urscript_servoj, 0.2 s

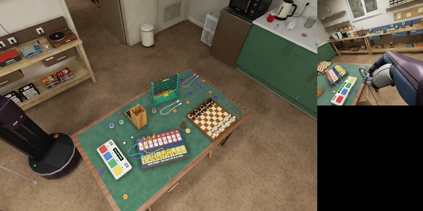R joints 133 72 -81 84 99 -78 70, 477 -351 562, 44 69 -57, 84 -54 0, 1, tips 13 30 105, 13 51 106, 6 37 55, -8 35 49, -18 34 44. Torso joints 602. Base. Camera 1395 -373 1472, -17 56 -81, 95 30 0
servoj([2.3273, 1.2633, -1.4108, 1.4697, 1.7201, -1.3697, 1.2143])
rq_move(252)
set_thumb([0.013, 0.030, 0.105])
set_index([0.013, 0.051, 0.106])
set_middle([0.006, 0.037, 0.055])
set_ring([-0.008, 0.035, 0.049])
set_little([-0.018, 0.034, 0.044])
set_torso([0.602])
set_base([0.000, 0.000, 0.0000])

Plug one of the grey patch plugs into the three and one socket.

servoj([2.3252, 1.2652, -1.4111, 1.4639, 1.7223, -1.3685, 1.2075])
rq_move(255)
set_thumb([0.014, 0.038, 0.102])
set_index([0.014, 0.042, 0.104])
set_little([-0.018, 0.035, 0.044])
set_base([0.001, -0.006, 0.0100])
